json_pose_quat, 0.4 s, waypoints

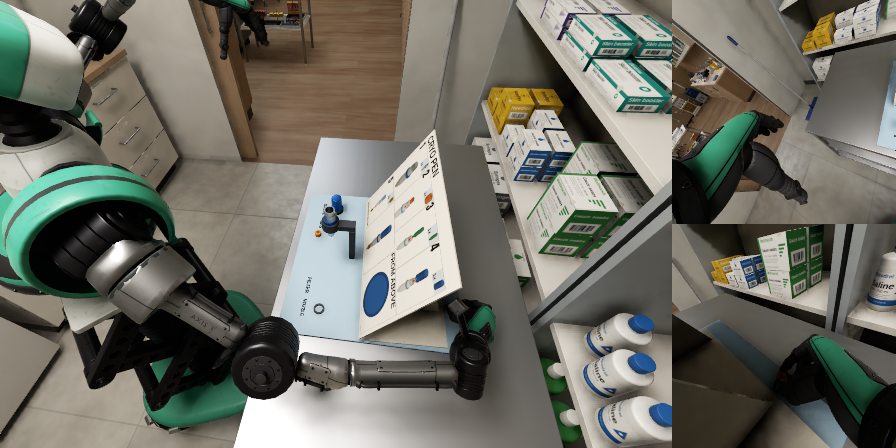R 517 -587 23, 29 65 -70, 92 -40 1, 2, tips 15 35 124, 16 60 125, 7 44 68, -10 40 60, -21 40 54. L 500 121 402, 0 0 -100, -100 0 0, 96, tips 15 12 123, 21 -106 124, 4 -106 125, -13 -107 122, -28 -104 102. Base. Camera 118 -651 704, 41 49 -77, 74 -67 -3
{"right": {"position": [0.517, -0.587, 0.023], "rotation": [0.210, -0.771, -0.506, -0.325], "gripper": 0.002, "thumb": [0.015, 0.035, 0.124], "index": [0.016, 0.060, 0.125], "middle": [0.007, 0.044, 0.068], "ring": [-0.010, 0.040, 0.060], "little": [-0.021, 0.040, 0.054]}, "left": {"position": [0.500, 0.121, 0.402], "rotation": [0.001, 0.707, -0.707, 0.000], "gripper": 0.096, "thumb": [0.015, 0.012, 0.123], "index": [0.021, -0.106, 0.124], "middle": [0.004, -0.106, 0.125], "ring": [-0.013, -0.107, 0.122], "little": [-0.028, -0.104, 0.102]}, "base": [0.000, 0.000, 0.000]}

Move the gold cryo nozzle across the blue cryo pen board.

{"right": {"position": [0.511, -0.597, 0.037], "gripper": 0.000, "thumb": [0.017, 0.047, 0.120], "index": [0.017, 0.049, 0.121], "middle": [0.007, 0.044, 0.064], "ring": [-0.010, 0.041, 0.058], "little": [-0.021, 0.041, 0.052]}, "left": {"position": [0.500, 0.122, 0.402]}}
